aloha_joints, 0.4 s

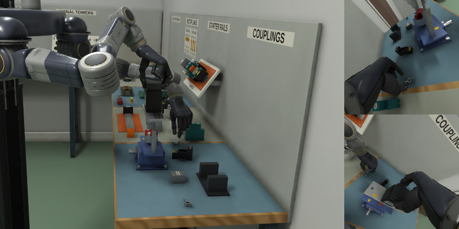R joints 8 91 -64 100 60 -100 61, 445 55 285, 0 0 -100, 94 35 0, 44, tips 15 16 125, 24 75 125, 7 76 125, -10 42 56, -22 41 51. L joints 68 69 -90 88 91 -59 -40, 502 258 53, 0 0 -100, -60 80 0, 14, tips 15 -26 124, 15 -67 125, 6 -44 74, -10 -40 66, -22 -39 59. Torso joints 548. Base. Camera 730 -1155 529, -17 95 -27, 98 19 5
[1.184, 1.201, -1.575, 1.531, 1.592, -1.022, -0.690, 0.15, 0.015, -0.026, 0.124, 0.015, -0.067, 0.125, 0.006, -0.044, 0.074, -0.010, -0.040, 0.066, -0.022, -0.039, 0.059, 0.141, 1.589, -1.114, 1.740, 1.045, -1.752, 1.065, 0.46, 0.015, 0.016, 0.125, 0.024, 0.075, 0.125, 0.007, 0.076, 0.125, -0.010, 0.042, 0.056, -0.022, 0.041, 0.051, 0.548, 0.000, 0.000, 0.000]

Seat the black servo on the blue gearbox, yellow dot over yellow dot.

[1.186, 1.200, -1.576, 1.533, 1.591, -1.022, -0.690, 0.15, 0.015, -0.026, 0.124, 0.015, -0.067, 0.125, 0.006, -0.043, 0.075, -0.010, -0.040, 0.065, -0.022, -0.039, 0.059, 0.143, 1.578, -1.122, 1.752, 1.034, -1.755, 1.079, 0.31, 0.017, 0.046, 0.117, 0.023, 0.061, 0.123, 0.006, 0.061, 0.121, -0.011, 0.043, 0.055, -0.021, 0.041, 0.051, 0.549, 0.000, 0.000, 0.000]
